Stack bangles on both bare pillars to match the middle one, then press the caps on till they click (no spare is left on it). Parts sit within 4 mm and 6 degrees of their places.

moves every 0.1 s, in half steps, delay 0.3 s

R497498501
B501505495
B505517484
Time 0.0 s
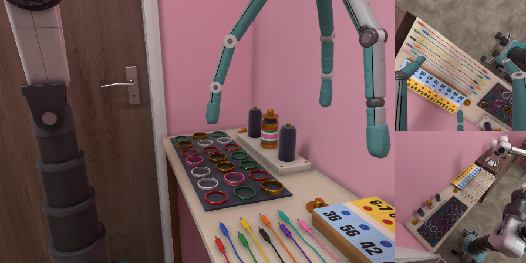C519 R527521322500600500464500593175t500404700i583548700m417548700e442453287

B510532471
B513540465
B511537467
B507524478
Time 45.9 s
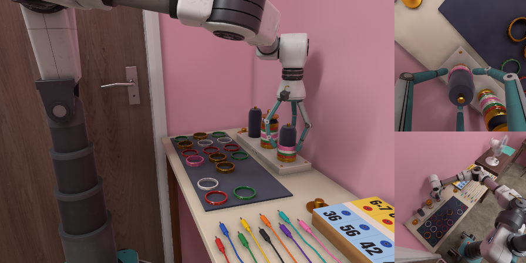C519 R567583456500600500450500587065t500461699i533520699m466519699e515487383

R452398478500496500500t500505499i495496499m506497499e496450445
R416436463499494502500t500501500i499499500m501500500e488464423
R388484451t500504500i495497500m505497500
R376520444499496502500t500498501i502501501m498501501
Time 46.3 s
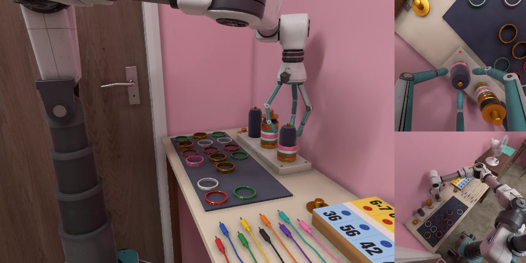C519 R566568455501600500450500586064t500461699i533520699m467519699e515481380

R372542443499496502500
R370550442499494502500t500498500
R369554444
R369554444499494502500e458522421
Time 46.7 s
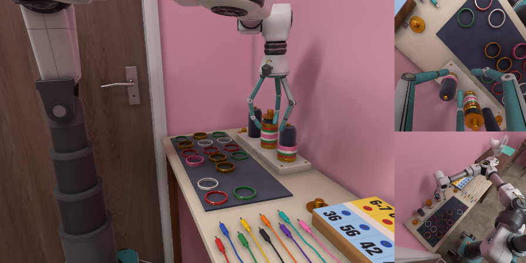C519 R550565448500600500447500585059t500463700i530518699m469518699e513478367

R369556444
R371556445500496500500
R373560445500496500500
R381562448500494500500
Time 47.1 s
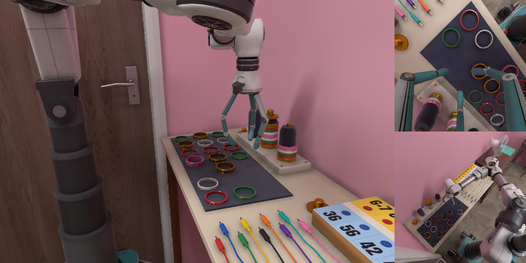C519 R529574438500600500445500583062t500462699i532518699m468518700e507482353

R402562458
R428558470499496502500
R459542485
hold
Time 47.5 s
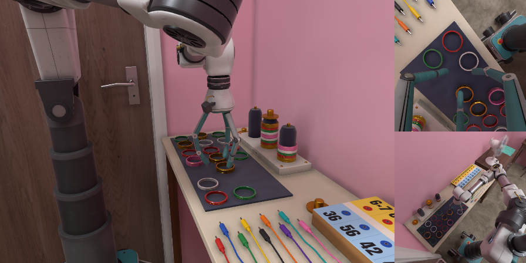C519 R510584429501600500443501582062t500462699i532518699m468518700e499487343

R492508499500498500500
hold
hold
hold
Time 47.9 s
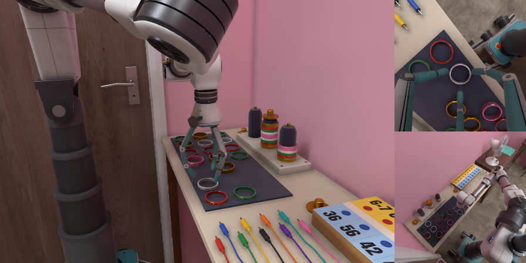C519 R503591427500600500442500581062t500462699i532518699m468518700e496492340

R499514502
R499528502
R497538501
R497536501
R497524501
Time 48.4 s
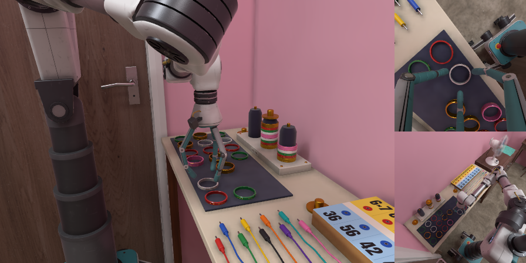C519 R503591426500600500441500581062t500462699i532518699m468518700e496492340

hold
hold
Rt500503500i498499500m502499500
Rt500505500i496498500m504498500
